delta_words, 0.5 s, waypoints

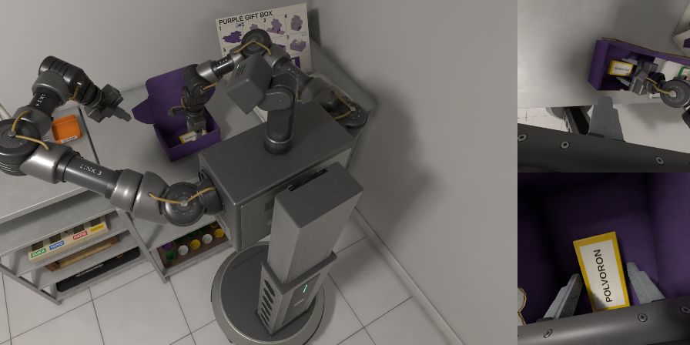R -233 1070 930, -12 99 -7, -51 0 86, 66. L -417 847 812, 42 87 26, 73 -50 46, 0. Base. Camera 1091, 2 82 57, 100 -3 0

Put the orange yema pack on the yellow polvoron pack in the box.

R right 43 up 93 away 22 cw 2 L right 0
